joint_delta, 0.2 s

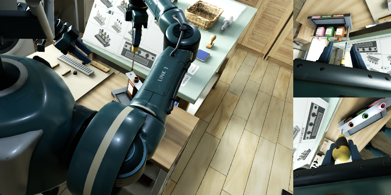R joints 106 5 -95 52 -78 97 102, 572 -38 1085, 4 -3 -100, -82 -57 -2, 33. L joints 91 59 -91 122 87 -44 4, 453 96 1020, 35 -62 -70, 87 50 0, 45. Torso joints 389. Base. Camera -166 -300 1536, 71 16 -69, 37 -92 16

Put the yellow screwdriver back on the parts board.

R507523498577469480370468 L500500500500499500500500 B500500500
